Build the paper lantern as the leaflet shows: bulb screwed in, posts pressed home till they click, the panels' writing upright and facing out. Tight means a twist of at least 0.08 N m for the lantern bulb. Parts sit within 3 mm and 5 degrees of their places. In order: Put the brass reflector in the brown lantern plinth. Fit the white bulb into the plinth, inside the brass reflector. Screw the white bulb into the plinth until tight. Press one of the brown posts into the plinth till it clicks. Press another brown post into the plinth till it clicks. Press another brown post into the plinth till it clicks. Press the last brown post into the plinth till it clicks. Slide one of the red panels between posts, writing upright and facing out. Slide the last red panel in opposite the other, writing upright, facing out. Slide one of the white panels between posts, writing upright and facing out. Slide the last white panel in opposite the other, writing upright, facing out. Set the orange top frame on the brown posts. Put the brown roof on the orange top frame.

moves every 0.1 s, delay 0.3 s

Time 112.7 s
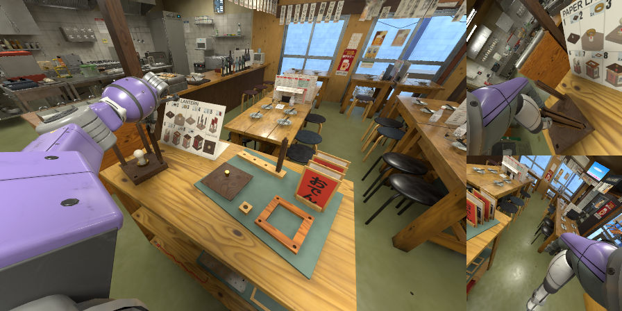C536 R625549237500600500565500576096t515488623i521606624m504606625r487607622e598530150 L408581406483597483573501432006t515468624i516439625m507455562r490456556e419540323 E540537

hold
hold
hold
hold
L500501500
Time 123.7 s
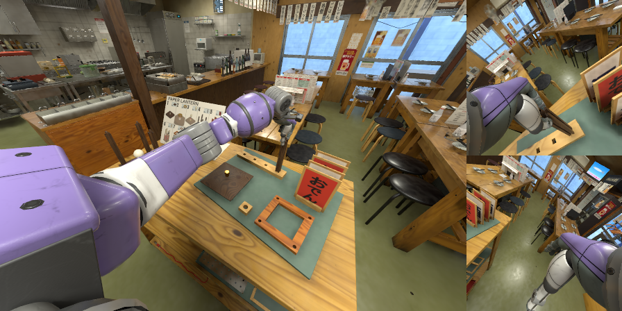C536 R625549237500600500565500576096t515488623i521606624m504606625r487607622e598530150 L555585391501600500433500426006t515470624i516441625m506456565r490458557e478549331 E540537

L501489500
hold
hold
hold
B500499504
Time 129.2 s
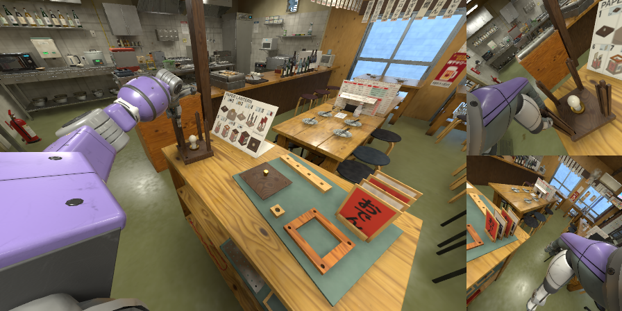C536 R625549237500600500565500576096t515488623i521606624m504606625r487607622e598530150 L436579418501600499550499413007t516469624i516441626m506455563r490457556e424542326 E540537

hold
hold
hold
L500501500501501499500
hold
L500501500501501500500
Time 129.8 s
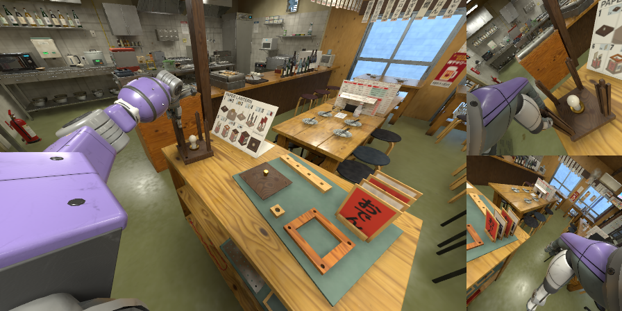C536 R625549237500600500565500576096t515488623i521606624m504606625r487607622e598530150 L436580418501600499549499413007t516469624i516441626m506455563r490457556e424543325 E540537

L500501500501501500500
L500501500501501500500
hold
hold
hold
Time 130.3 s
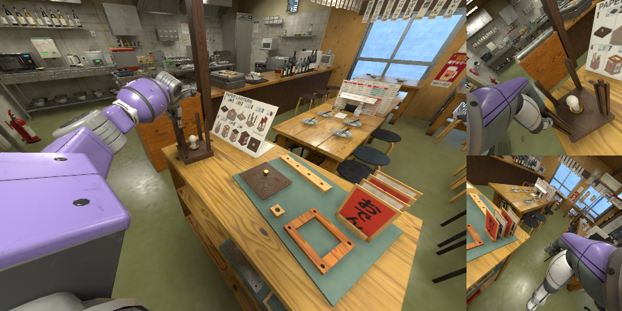C536 R625549237500600500565500576096t515488623i521606624m504606625r487607622e598530150 L436581418501600501548500412007t516469624i516441626m506455563r490457556e423543325 E540537

hold
hold
hold
hold
L500501500
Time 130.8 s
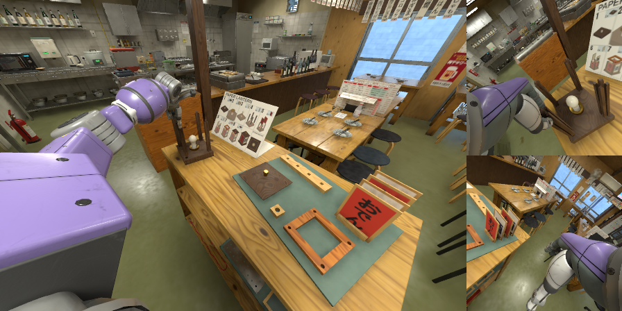C536 R625549237500600500565500576096t515488623i521606624m504606625r487607622e598530150 L436581418501600501548500412007t516469624i516441626m506455563r490457556e423543324 E540537

hold
L499502501t500486496
L499502501
L499503500
L500504500
L500505500
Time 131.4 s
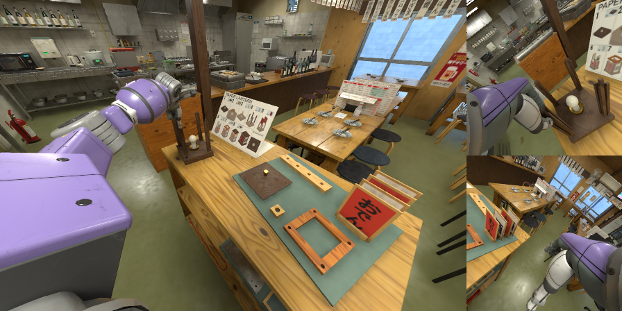C536 R625549237500600500565500576096t515488623i521606624m504606625r487607622e598530150 L436581418501600501548500412007t516470624i516441626m506455563r490457556e423543325 E540537

L500506500
L500506500
L501506500500501500500
L501506499
L501506499500501501500
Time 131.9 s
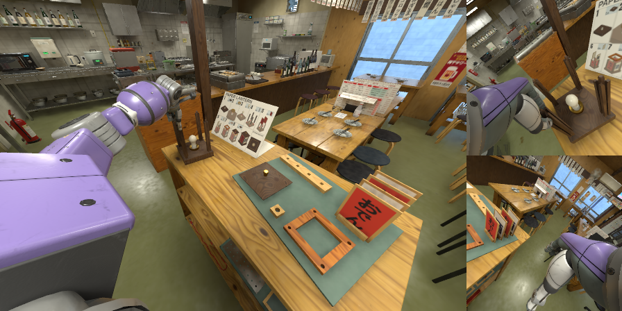C536 R625549237500600500565500576096t515488623i521606624m504606625r487607622e598530150 L436583418501600501548500412007t515470624i516441626m506455563r490457556e423544324 E540537

L501504499
hold
hold
hold
L500502500t503480493i503519492
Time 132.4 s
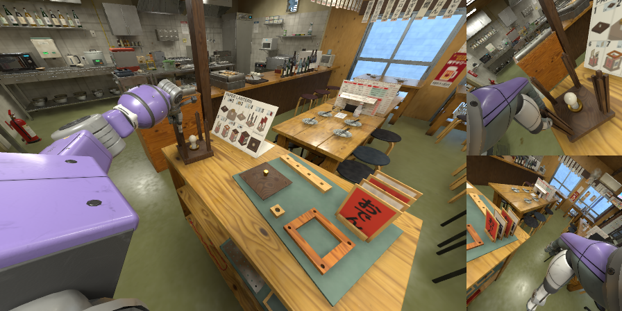C536 R625549237500600500565500576096t515488623i521606624m504606625r487607622e598530150 L436586418501600501547501411007t515470624i516441626m506455563r490457556e422544324 E540537

L500504500t504471488i505528487
L500506500500499500500t505465484i507533482
L500508501t506461480i508537478
L500510501t506457476i509541473
L500512500t507454472i510545468
L500514500t508453471i512547466
L500515501t507454471i511547465
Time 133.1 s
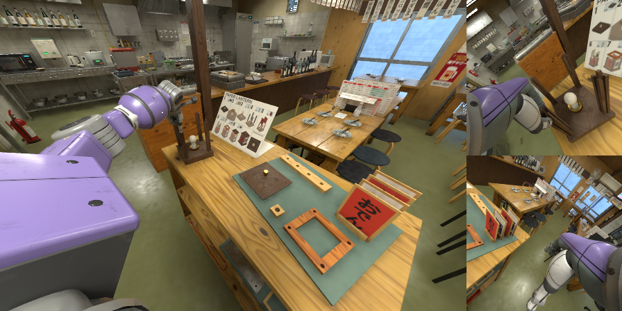C536 R625549237500600500565500576096t515488623i521606624m504606625r487607622e598531150 L436587418501600502547501412005t515468624i516441625m506455563r490457556e422545324 E540537

L499516501
hold
hold
Lt507457473i511549467
hold
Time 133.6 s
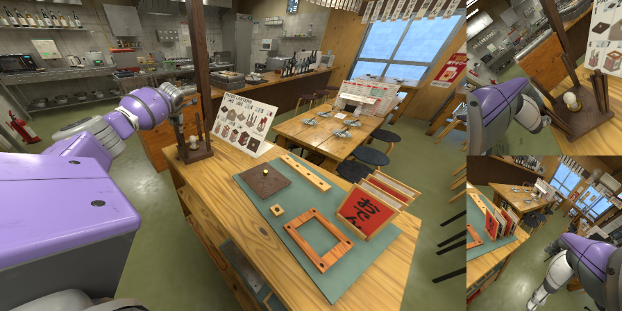C536 R625550237500600500565500576096t515488623i521606624m504606625r487607622e598531151 L437588418501600503547502412003t515464622i516438624m506455563r490457556e422545325 E540537

L499512502t504474488i506531486
L499505501t500497499i500503499
L500502501t500501500i500499500
L500502500i500498500
Lt500500499i500498500
Lt500501499i500498500
Lt500508500i500493500m500501504r500502503
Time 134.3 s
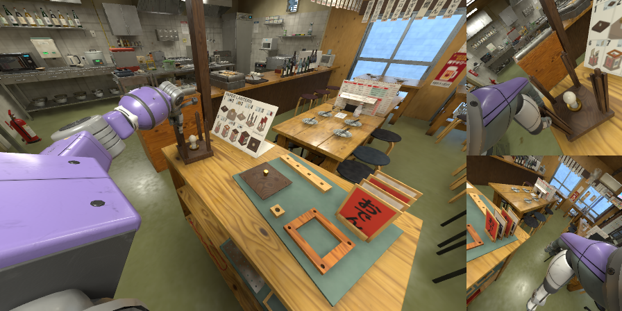C536 R625549237500600500565500576096t515488623i521606624m504606625r487607622e598530150 L437588417501600501547501412007t515468623i515436625m506455563r490457556e422545324 E540537

Lt500510502m500502507r500501505
L500494500t500507502i500496501m500502507r500501505
L500481500i500500501m500500506r500501506
L500471500m500499505
L500470500t500499500m500500502r500501504
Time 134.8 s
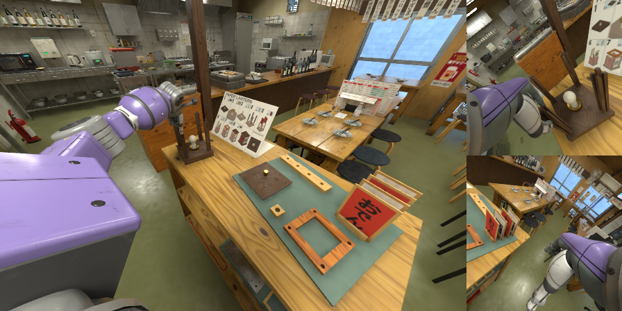C536 R625549237500600500565500576096t515488623i521606624m504606625r487607622e598530150 L437588417501600501547501412018t515476623i515429625m506457568r490458559e422545324 E540537

L500479500m500500502
L500489500
hold
hold
hold
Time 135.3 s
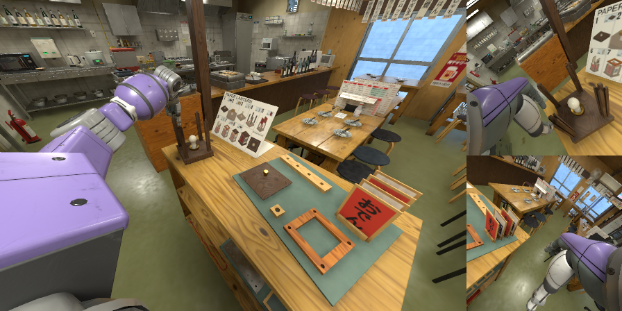C536 R625549237500600500565500576096t515488623i521606624m504606625r487607622e598530150 L437575417501600501547501412019t515477624i515430626m507457574r490459566e423542325 E540537

hold
Lt500501500i500499500
Lt500507502i501491502m499499509
Lt500520502i502480501m498492529
Lt500529500i505472499m497466546
Lt500527497i506477497m500444538
Li506485497m501453518
Lm503471503
Lm501487500
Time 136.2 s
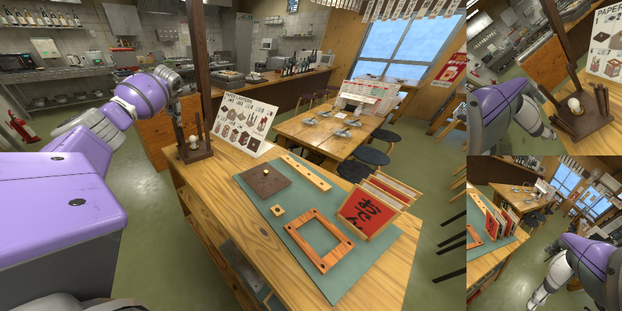C536 R625549237500600500565500576096t515488623i521606624m504606625r487607622e598530150 L437575417501600501547501412067t515502626i519404626m504436616r490459566e423542325 E540537

hold
L504499498500501500500t500496501i500509501m500508499
L512495494500504501500t500490501i500515501m500511499
L523492487499507502500t500486501i500514501m500512500
L535493480499509503500t500487500i500512500m500511500e495497498
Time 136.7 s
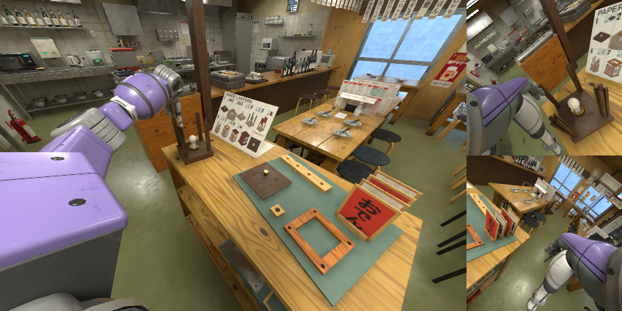C536 R625549237500600500565500576096t515488623i521606624m504606625r487607622e598530150 L437575417501600501547501412096t515512623i524394624m506394626r490459566e423542325 E540537

L543495476499511504500t500488500i500512500m500513500e497498499
L547497474499512504500t500488500i500511500m500512500
L548499474498513504500t500487500i500512500m500512500
L548500474498513504500t500489500i500512500m500512500
L549500473499512504500t500490500i500512500m500512500
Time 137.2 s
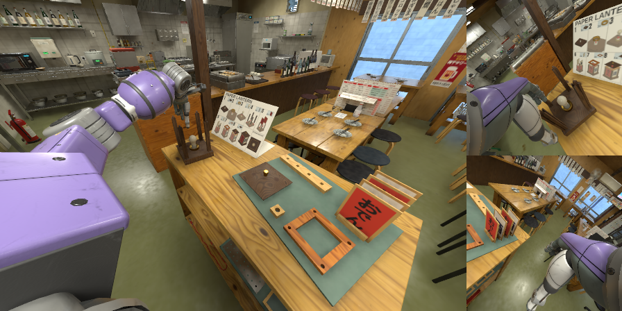C536 R625549237500600500565500576096t515488623i521606624m504606625r487607622e598530150 L450572410496600501535502407065t515494624i524416625m506413625r490459566e421541324 E540537

L550500472499512504500t500491500i500511500m500511500
L549500472499513504500t500490500i500506500m500506500e517504508
L548501473500513504500t500491500i500504500m500505500e519504508
L548502473500513504500t500496500e523506509
L549502472500513504500t501498499i500503499m500501499e527508509
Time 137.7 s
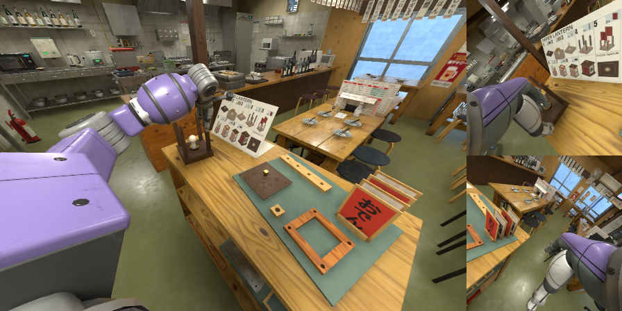C536 R625549237500600500565500576096t515488623i521606624m504606625r487607622e598531150 L478572394488599501511503401026t515476624i524436626m506434625r490459566e428544327 E540537

L549502473500512504500t501487496i499507498m500506498r500500498e530507509
L549501472501512504500t500497499i500501499m500501500r500501500
L549503472501513505500t501491498i499504499m500504499r500500499
L549503472501513504500t500506502i501496501m500498501r500500501
L549503472501513504500
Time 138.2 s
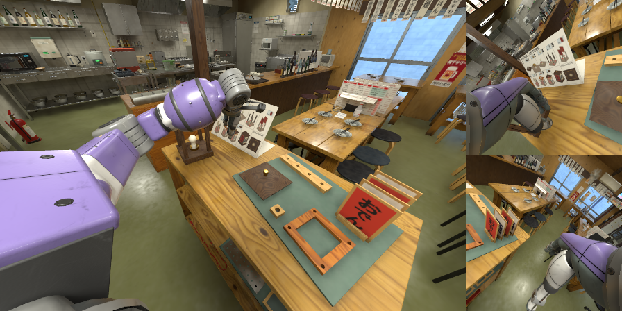C536 R625549237500600500565500576096t515488623i521606624m504606625r487607622e598530150 L500572381482598505490503401012t515466623i523441625m506438624r490459565e438547330 E540537

L549503472501513504500t499506502
L548503472501512504500e539501501
L548504472502512504500e539500499
L548503472502513503500e539500497
L547504472502513503500e539501495
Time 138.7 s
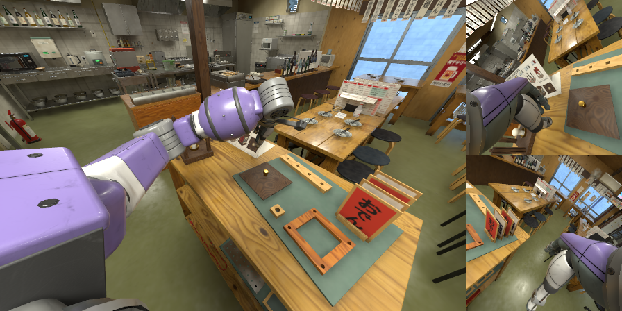C536 R625549237500600500565500576096t515488623i521606624m504606625r487607622e598530150 L528574365475596513465504407014t515468624i524439625m506439625r490460566e462551333 E540537

L547504473503512503500e540500492
L548504472503512503500e540499490
L549504472503513503500
L547506472503513503500
L548505472503513503500
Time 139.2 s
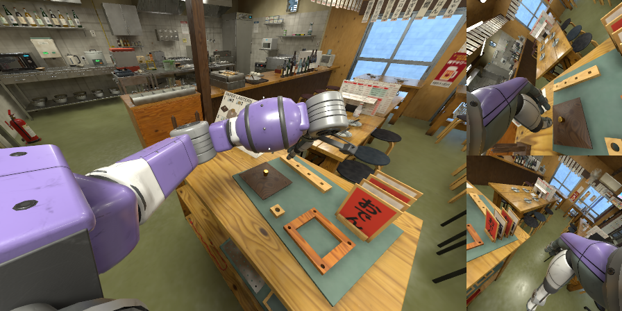C536 R625549237500600500565500576096t515488623i521606624m504606625r487607622e598530150 L551576352473594522446504416015t515468625i524439625m506438625r490460566e478551330 E540537

L547505472503512502500
L546505472503512502500e535495480
L547506471504513502500e535494478
L546507473504513502500e533495476
L545509473503512501500
